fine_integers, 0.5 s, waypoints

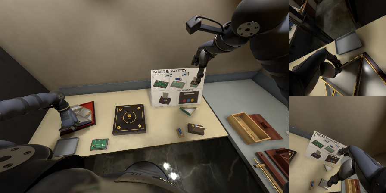R 492 -126 447, 0 0 -100, 100 0 0, 96, tips 15 -12 123, 21 106 124, 4 106 125, -13 107 122, -28 104 102. L 301 528 61, 14 9 -99, 80 58 16, 0, tips 14 -40 124, 23 -53 125, 6 -54 125, -10 -43 56, -22 -42 51. Base. Camera 126 15 679, 63 12 -76, 19 -98 0
49250,-12643,44734,-22214,-22207,12,9600,1495,-1198,12308,2111,10566,12423,395,10619,12530,-1254,10669,12162,-2815,10436,10223,30129,52783,6139,13887,27132,2157,0,1404,-4006,12400,2279,-5279,12514,611,-5372,12480,-996,-4310,5588,-2198,-4211,5062,0,0,0

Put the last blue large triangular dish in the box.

49242,-12668,44733,-22221,-22212,-1,9600,1493,-1193,12310,2112,10562,12425,393,10616,12531,-1256,10666,12164,-2816,10434,10224,30082,52730,4901,13880,27123,2197,0,1652,-5902,11603,2092,-4318,12123,558,-4640,12146,-1025,-4246,5618,-2163,-4212,5052,-2,8,0
